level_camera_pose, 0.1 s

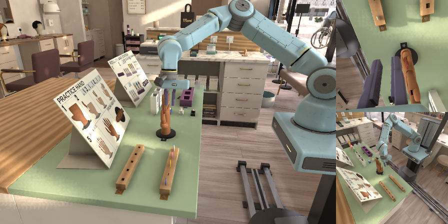R 1 314 816, -3 98 -18, -99 0 16, 15. Base. Camera 514, 0 40 92, 100 0 0
R500579454497598482401500516015 B500500500

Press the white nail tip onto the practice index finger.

R504587448495595469401500516015
